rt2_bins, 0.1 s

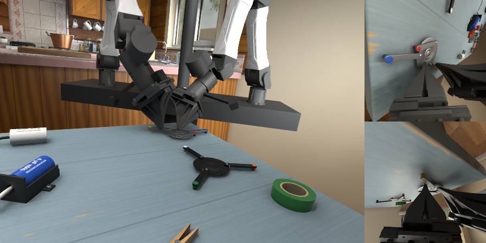R 393 -4 20, 10 64 -76, -93 34 16, 0. L 364 50 16, 58 -50 -64, 59 -29 75, 0. Camera 954 104 196, -96 -9 -27, -12 99 11

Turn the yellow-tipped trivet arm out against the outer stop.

0 124 128 128 129 124 136 255 128 128 128 128 128 128 255
